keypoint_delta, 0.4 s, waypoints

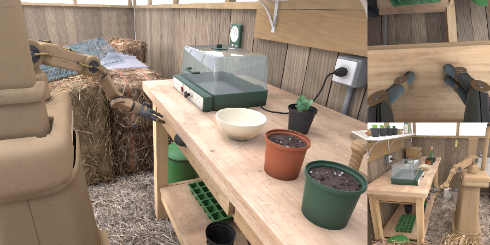R -96 480 1172, 81 50 30, -35 0 94, 40, tips 0 -27 122, 10 26 123, -10 28 123. Camera 514, 1 39 92, 100 -2 0

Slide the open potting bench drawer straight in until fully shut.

R512498506503499492500499504t500500500i500500500m500510502
